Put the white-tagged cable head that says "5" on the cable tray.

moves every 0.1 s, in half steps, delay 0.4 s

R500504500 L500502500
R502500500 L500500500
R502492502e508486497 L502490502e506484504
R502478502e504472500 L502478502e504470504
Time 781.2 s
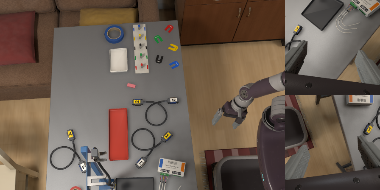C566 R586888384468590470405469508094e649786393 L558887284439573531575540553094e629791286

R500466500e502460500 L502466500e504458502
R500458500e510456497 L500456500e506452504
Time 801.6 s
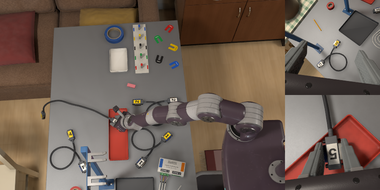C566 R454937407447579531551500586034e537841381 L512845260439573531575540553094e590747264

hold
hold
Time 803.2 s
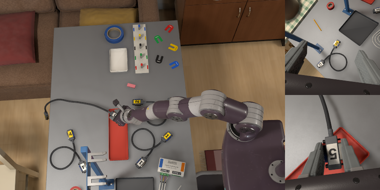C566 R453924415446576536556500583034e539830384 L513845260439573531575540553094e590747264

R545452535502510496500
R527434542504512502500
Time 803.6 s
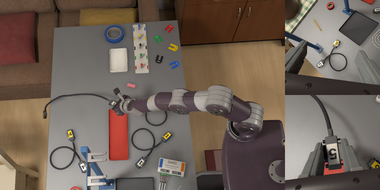C566 R456910424448575541561499579034e541818387 L512845260439573531575540553094e589747264

R502416548506510506500
R514434547504510504500
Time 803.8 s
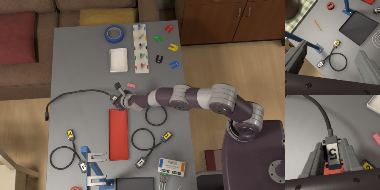C566 R455900429447573544564500577034e542812389 L513845260439573531575540553094e589747264

R512430549504510504500
R500422550506510506500
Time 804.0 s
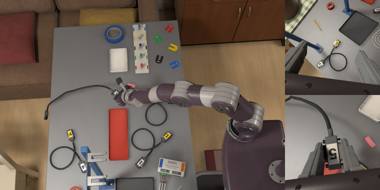C566 R457894433450573546567499574034e542806391 L513845260439573531575540553094e589747264

R498424550506512504500
R494424553506512506500
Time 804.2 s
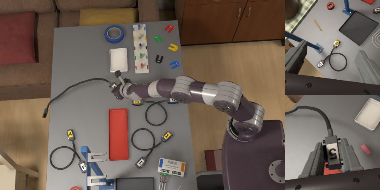C566 R457888438451572548569499572034e542801392 L512845260439573531575540553094e589747264

R492422555506510506500
R490422555506510506500
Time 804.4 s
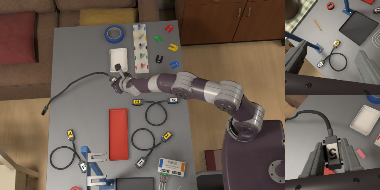C566 R456879444451571551572499570034e542796394 L513845260439573531575540553094e589747264

R490422553506510506500
R490424551507510508500
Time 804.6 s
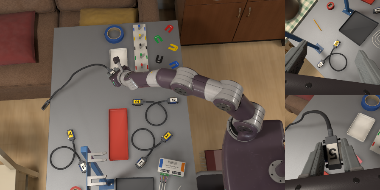C566 R455872449453569554575499567034e542792396 L513845260439573531575540553094e589747264

R491428547506508506500
R495442537504506506500
